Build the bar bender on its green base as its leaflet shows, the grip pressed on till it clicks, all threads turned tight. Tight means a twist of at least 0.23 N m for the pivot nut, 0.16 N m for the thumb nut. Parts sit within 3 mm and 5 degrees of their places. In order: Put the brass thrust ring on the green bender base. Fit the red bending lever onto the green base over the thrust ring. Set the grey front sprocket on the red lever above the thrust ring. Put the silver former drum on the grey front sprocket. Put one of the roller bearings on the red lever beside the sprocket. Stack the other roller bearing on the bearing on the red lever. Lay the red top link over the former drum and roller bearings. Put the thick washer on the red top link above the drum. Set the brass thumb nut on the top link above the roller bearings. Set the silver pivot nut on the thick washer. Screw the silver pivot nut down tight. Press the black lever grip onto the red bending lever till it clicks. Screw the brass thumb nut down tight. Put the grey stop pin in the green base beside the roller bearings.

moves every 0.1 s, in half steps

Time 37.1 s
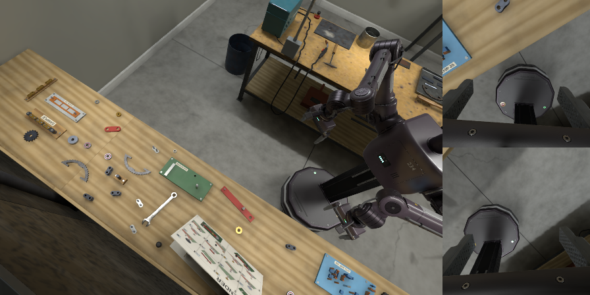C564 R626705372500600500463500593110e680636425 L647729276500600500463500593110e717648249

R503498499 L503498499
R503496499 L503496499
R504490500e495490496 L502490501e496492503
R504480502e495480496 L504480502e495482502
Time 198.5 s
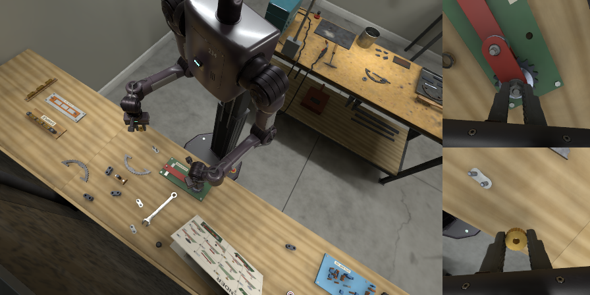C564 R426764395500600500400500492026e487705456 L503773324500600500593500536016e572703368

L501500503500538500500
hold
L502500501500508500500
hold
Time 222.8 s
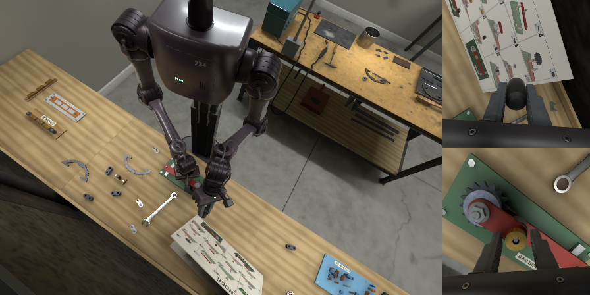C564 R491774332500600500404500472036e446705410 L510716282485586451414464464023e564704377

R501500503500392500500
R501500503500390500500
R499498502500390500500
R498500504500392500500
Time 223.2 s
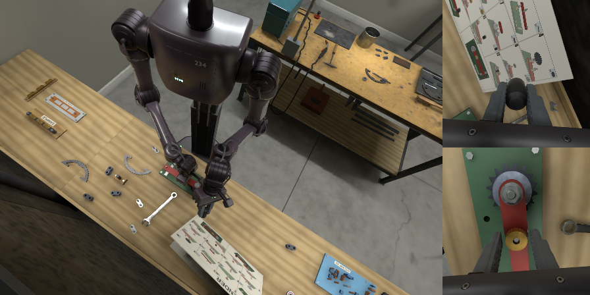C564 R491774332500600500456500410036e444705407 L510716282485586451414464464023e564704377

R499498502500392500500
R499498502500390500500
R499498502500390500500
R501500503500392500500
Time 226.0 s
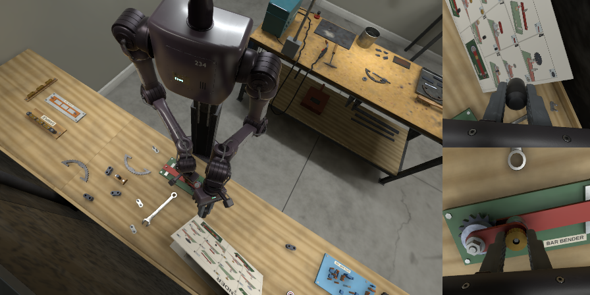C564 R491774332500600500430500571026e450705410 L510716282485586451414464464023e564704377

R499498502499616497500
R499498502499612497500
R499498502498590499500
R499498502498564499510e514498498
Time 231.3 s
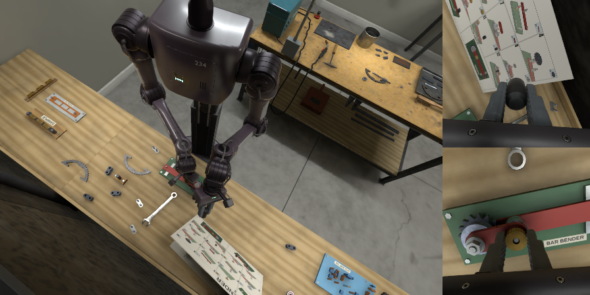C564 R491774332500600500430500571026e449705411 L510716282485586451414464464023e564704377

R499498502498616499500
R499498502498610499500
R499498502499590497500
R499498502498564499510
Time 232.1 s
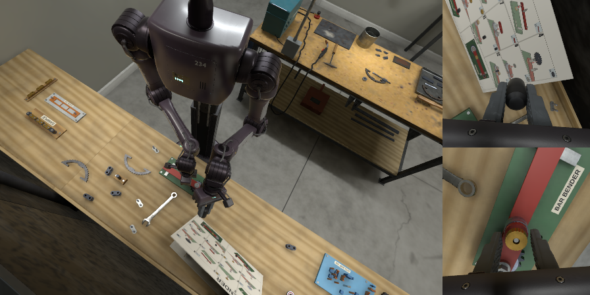C564 R491774332500600500508500600036e456704410 L510716282485586451414464464023e564704377

hold
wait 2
R498498504498452499500
R498500504498406499500
R498500504500392500500
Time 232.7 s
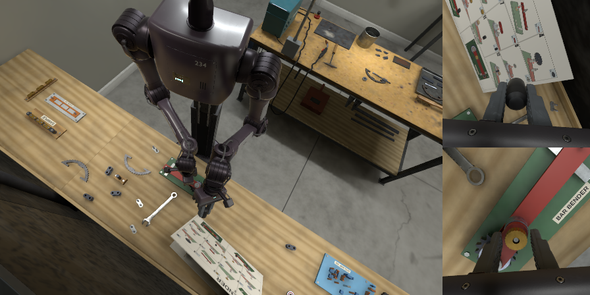C564 R491774332500600499473501596036e453705411 L510716282485586451414464464023e564704377

R497498501500390500500
R497498501500390500500
R499498502500390500500
R501498503500390500500
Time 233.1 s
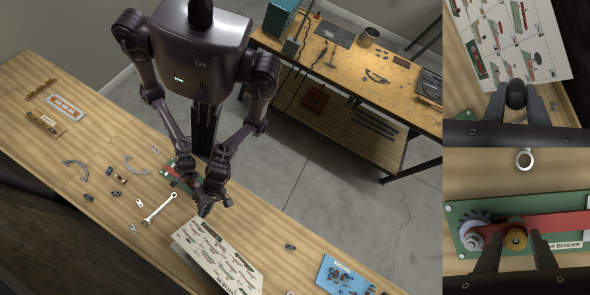C564 R491774332500600500410500544036e448705411 L510716282485586451414464464023e564704377

R499500502498392499500
R499500502498392499500
R499498502500390500500
R499498502500390500500
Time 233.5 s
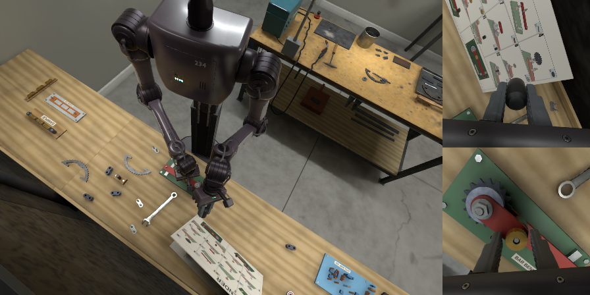C564 R491774332500600500407500463036e445705409 L510716282485586451414464464023e564704377

R499500502500392500500
R501500503500392500500
R500498504500390500500
R499498502500390500500
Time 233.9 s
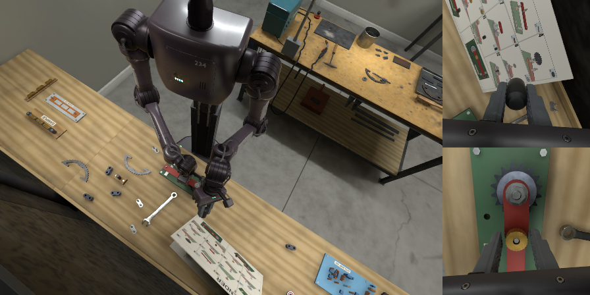C564 R491774332500600500466500406036e443705405 L510716282485586451414464464023e564704377

R499500502500392500500
R499498502498392499500
R499498502500390500500
R501498503500390500500e479484446
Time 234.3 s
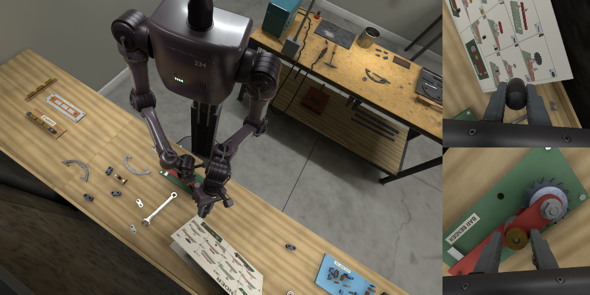C564 R491774332500600500547500412036e440703397 L510716282485586451414464464023e564704377

R501498503500398500480
R496500503500438500500
R498500504500480500500
hold
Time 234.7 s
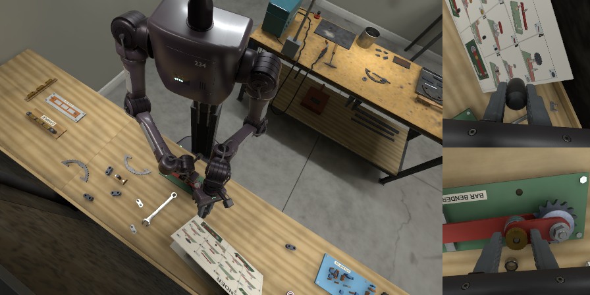C564 R491774332500600500583500445032e436701390 L510716281485586451414464464023e564704378

hold
hold
R499498502500508500500
R499498502500550500500
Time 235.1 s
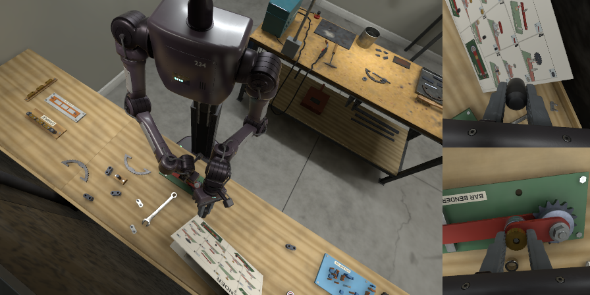C564 R491774332500600500582500443026e437701390 L510716282485586451414464464023e564704378

R499498502500594500500
R499498502500612500500
R499498502500616500500
R499498502501616498500
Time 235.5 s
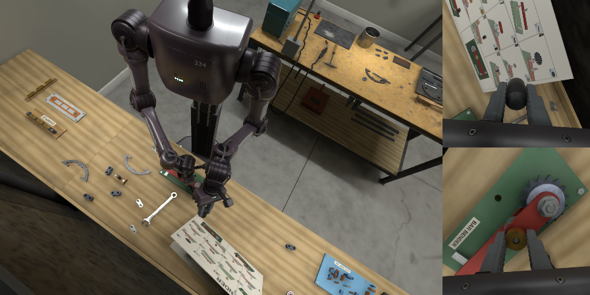C564 R491774332500600500518500402026e441704400 L510716282485586451414464464023e564704378

R499498502501616498500
R499498502500616500500
R499498502501616498500
R499498502501616498500
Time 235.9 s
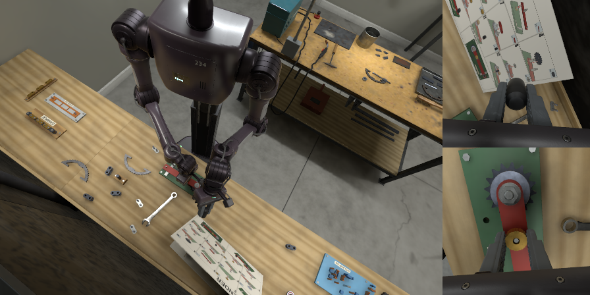C564 R491774332500600500435500424026e444705407 L510716282485586451414464464023e564704377

R499498502500616500500
R499498502501616498500
R499498502499616497500
R499498502499614497500
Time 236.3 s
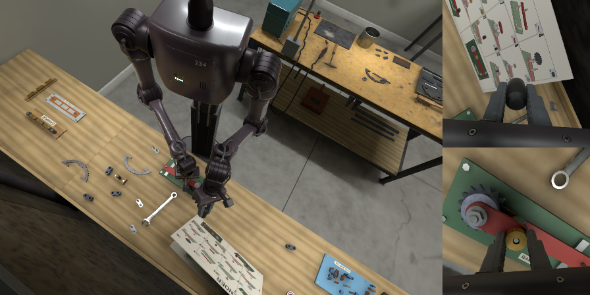C564 R491774332500600500400500502026e446705410 L510716282485586451414464464023e564704377

R499498502499614497500
R499498502499616497500
R499498502499616497500
R499498502499616497500
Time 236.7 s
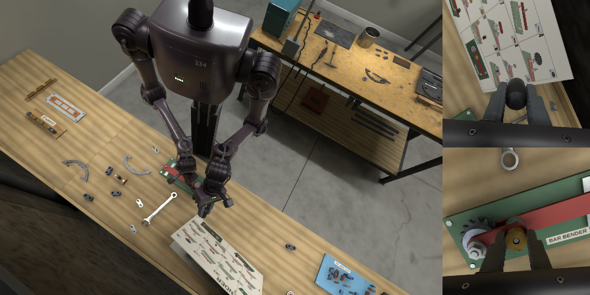C564 R491774332500600500438500579026e451705410 L510716282485586451414464464023e564704377

R499498502499612497500
R499498502499590497500
R499498502498564499510
R499498502498534499500
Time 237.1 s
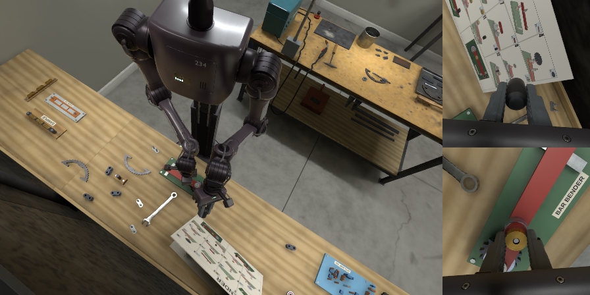C564 R491774332500600500502500600026e456704410 L510716282485586451414464464023e564704377

hold
hold
hold
R500498504500500500500
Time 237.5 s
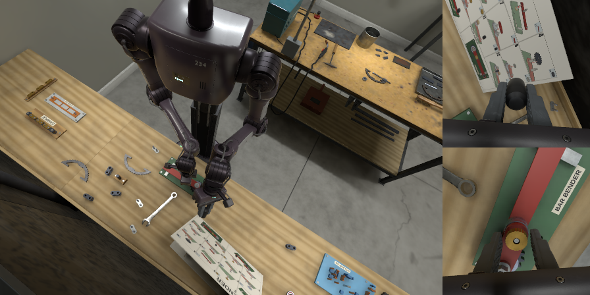C564 R491774332500600500507500600036e457704410 L510716282485586451414464464023e564704377

hold
R499500502
hold
hold
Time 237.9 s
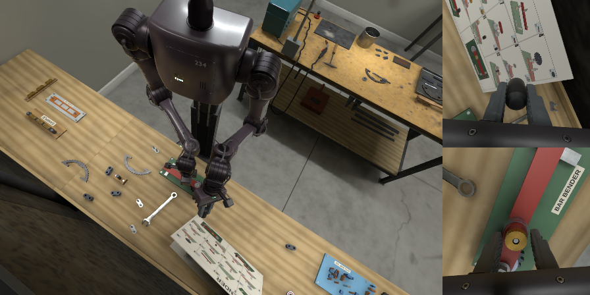C564 R491775332500600500507500600036e457704410 L510716282485586451414464464023e564704378

R499498502
R499498502500492500500
R499498502498454499500
R499498502498412499500
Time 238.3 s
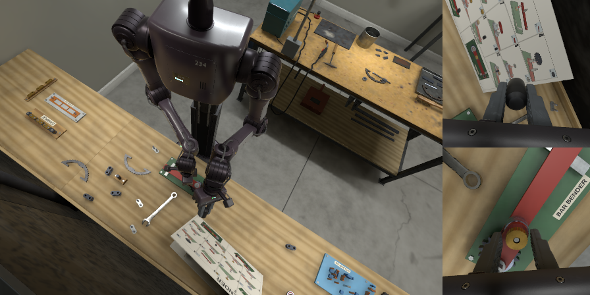C564 R491774332500600499483501599036e456704410 L510716282485586451414464464023e564704378

R498500504500394500500
R497498501500390500500
R496500503500390500500
R499498502500390500500
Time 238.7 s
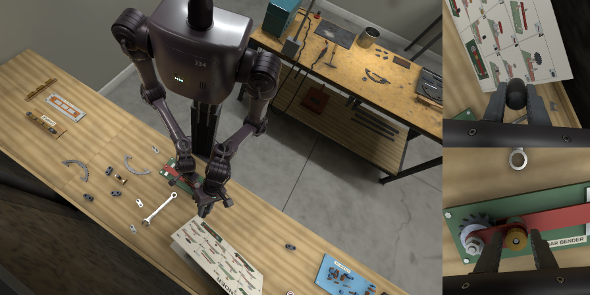C564 R491775332500600500415500553036e450705411 L510716282485586451414464464023e564704378

R501498503500392500500
R499498502498392499500
R498500504498390499500
R499500502500390500500
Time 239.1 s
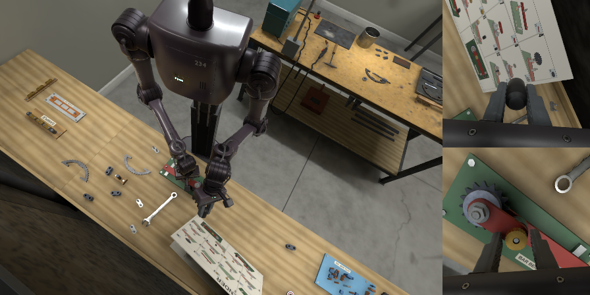C564 R491774332500600499404500472036e446705410 L510716282485586451414464464023e564704378

R499498502500392500500
R499498502500392500500
R499500502500390500500
R501500503500390500500
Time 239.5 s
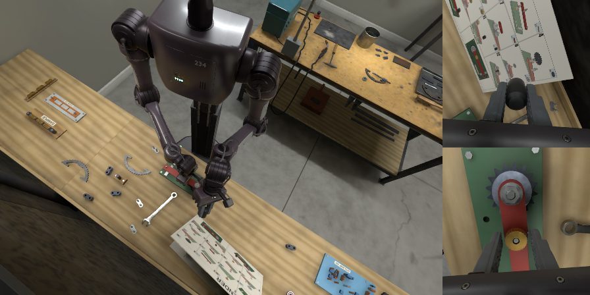C564 R491774332500600500456500410036e444705406 L510716282485586451414464464023e564704377

R501498503500392500500
R498498504500392500500
R499498502498390499500
R499500502500390500500e480490448
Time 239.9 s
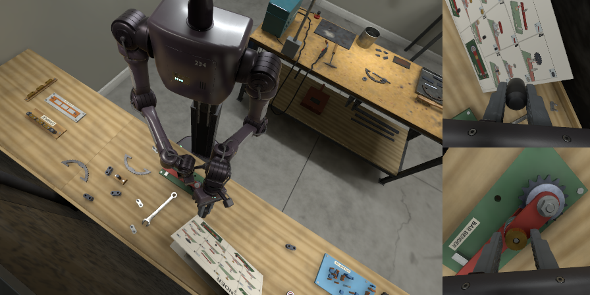C564 R491774332501600499538499407036e441704400 L510716282485586451414464464023e564704378

R499500502499392502500
R499498502500400500481
R498498504500438500500
R500498504500480500500
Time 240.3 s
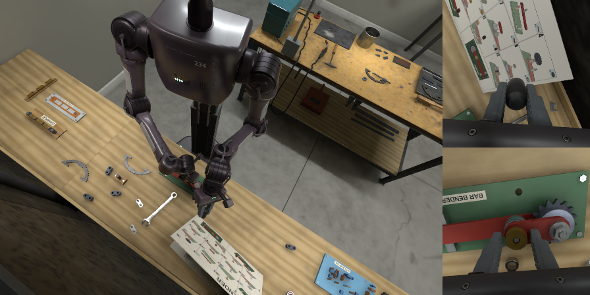C564 R491774332500600499583500444030e436701390 L510716281485586451414464464023e564704377

hold
hold
hold
R501498503500508500500
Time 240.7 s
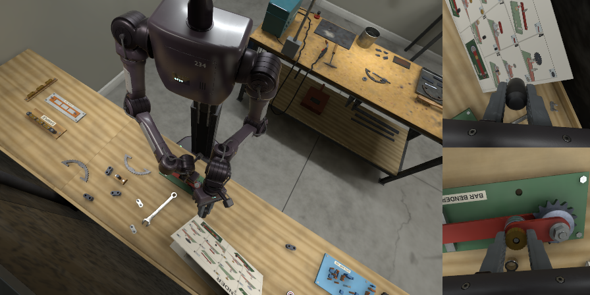C564 R491774332500600499583500444026e436701390 L510716282485586451414464464023e564704377

R501498503501548498500
R501498503501594498500
R501498503500614500500
R501500503501618498500
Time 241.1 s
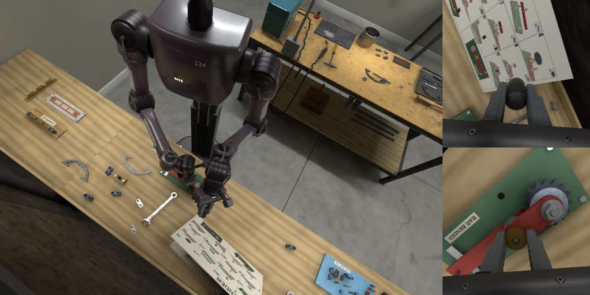C564 R491774332500600499529499404026e440703397 L510716282485586451414464464023e564704377

R501498503501618498500
R501498503501618498500
R499498502501618498500
R499498502501618498500
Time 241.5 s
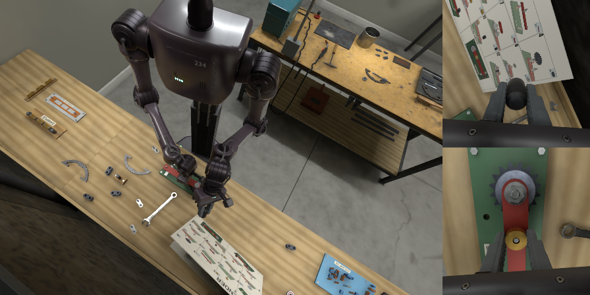C564 R491774332500600500444500417026e443705405 L510716282485586451414464464023e564704377

R499498502501618498500
R499498502501616498500
R499498502499616497500
R499500502499616497500
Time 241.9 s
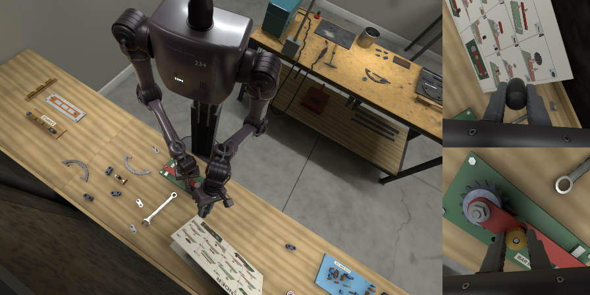C564 R491775332500600500400500491026e445705409 L510716282485586451414464464023e564704377

R499498502499614497500
R499498502499614497500
R499498502499616497500
R499498502499616497500
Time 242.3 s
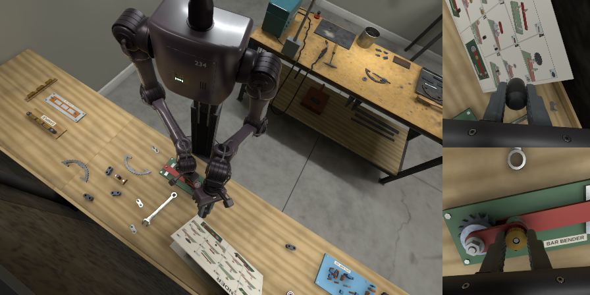C564 R491775332499600500430500571026e449705410 L510716282485586451414464464023e564704377

R499498502499616497500
R499498502499612497500
R499498502499590497500
R499498502498566499500
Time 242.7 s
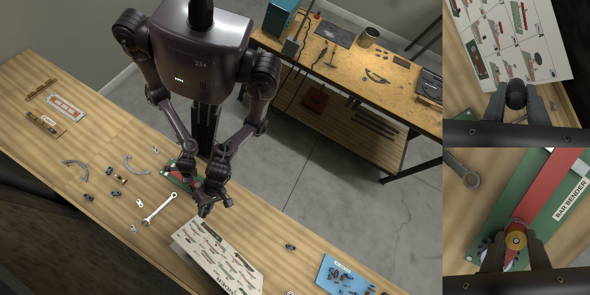C564 R491775332500600501496499600026e455704410 L510716282485586451414464464023e564704377

R499498502498536499500
hold
R493500492497506501500
hold
